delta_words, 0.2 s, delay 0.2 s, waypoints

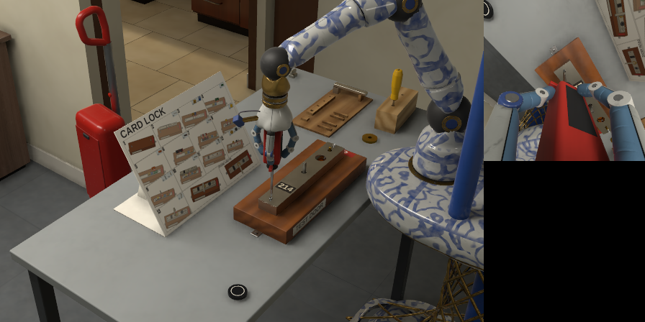R 79 932 1396, 0 100 2, 21 -2 98, 38, tips 0 -23 145, 25 15 146, -26 14 146. Base. Camera 1151, 0 56 83, 100 0 0

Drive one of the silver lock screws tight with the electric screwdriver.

R down 12 tipleft 1 close 14t499523488i461483475m541481471 B500500500
